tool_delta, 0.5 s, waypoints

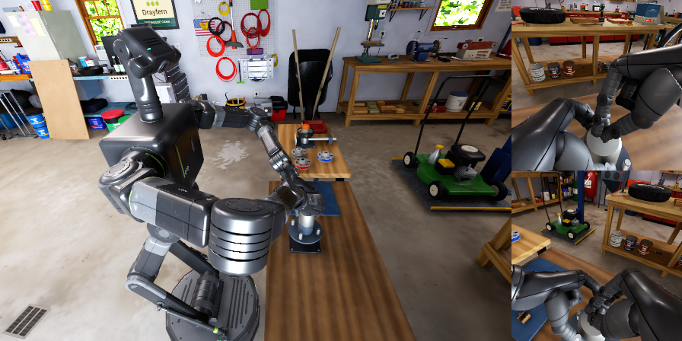R 158 588 604, -5 87 50, 99 0 10, 0, tips 15 43 124, 24 50 126, 6 52 125, -10 42 60, -22 40 55. L 164 631 609, -7 78 -62, -99 0 11, 50, tips 17 -13 125, 24 -79 125, 6 -78 125, -10 -43 56, -22 -42 51. Base. Camera 776, -3 57 82, 100 4 0

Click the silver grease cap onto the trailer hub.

R489498519t501503499i499497499m500499500r500500500l501500500 L499500502500500500485t501458487i498522495m500520494r500500500l501500500 B500500500
